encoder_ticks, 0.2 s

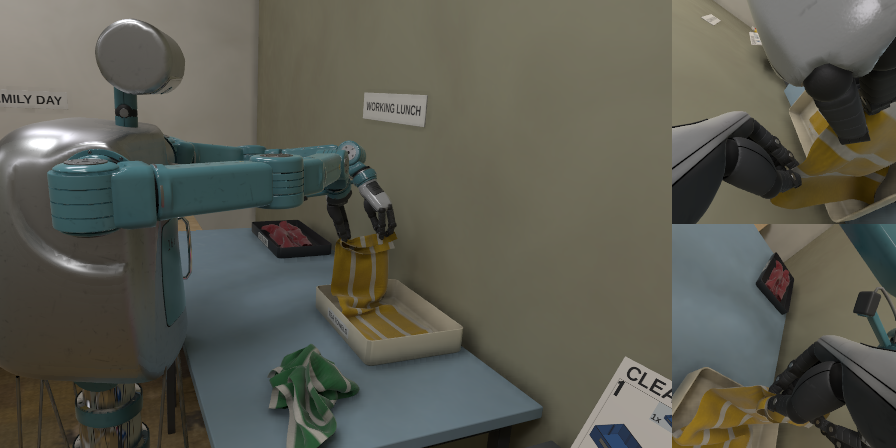R joints 97 -24 -92 44 88 -49 -20, 508 251 207, 29 -4 -95, 11 99 0, 0, tips 15 37 124, 22 50 125, 4 51 125. L joints 83 48 -68 75 93 -63 -49, 615 278 206, 25 11 -96, -41 91 0, 0, tips 16 -36 125, 22 -50 125, 4 -50 125. Torso joints 344. Base. Camera 276 -994 551, 16 96 -24, 99 -15 5
3154,1780,1003,2549,3050,1486,1818,0,15,37,124,22,50,125,4,51,125,2991,2593,1278,2903,3109,1333,1491,0,16,-36,125,22,-50,125,4,-50,125,344,0,0,2048

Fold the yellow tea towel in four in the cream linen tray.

3167,1781,1013,2551,3053,1473,1823,0,19,64,112,19,33,117,5,42,120,3002,2595,1283,2910,3108,1323,1498,0,18,-65,112,19,-33,118,5,-42,121,344,0,0,2048
